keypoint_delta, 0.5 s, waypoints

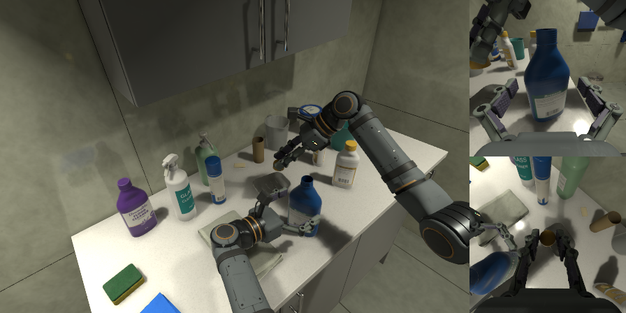R 92 472 596, -68 73 11, 13 -3 99, 32. L 130 523 470, 84 10 53, 53 0 -85, 106. Camera 631, -5 60 80, 100 8 0

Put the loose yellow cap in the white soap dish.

R475596520510494587514496519 L455495470500499499500498499
